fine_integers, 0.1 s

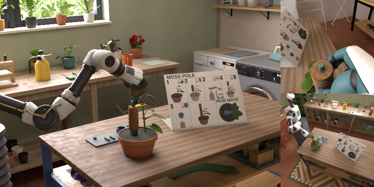R 563 -519 1188, 44 47 -77, 74 -68 1, 37, tips 15 20 124, 25 72 126, 7 71 125, -10 43 56, -22 42 51. Base. Camera -529 -1811 1636, 63 73 -28, 75 -66 -2
56284,-51881,118801,-24942,-10995,-9143,3662,1542,1994,12433,2456,7195,12591,656,7118,12503,-1013,4330,5563,-2190,4214,5088,0,0,0

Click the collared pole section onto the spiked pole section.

56513,-50572,118397,-25015,-10988,-9148,2172,1854,4704,11728,2247,5717,12258,615,5938,12117,-1027,4360,5543,-2120,4135,5162,-3,0,0
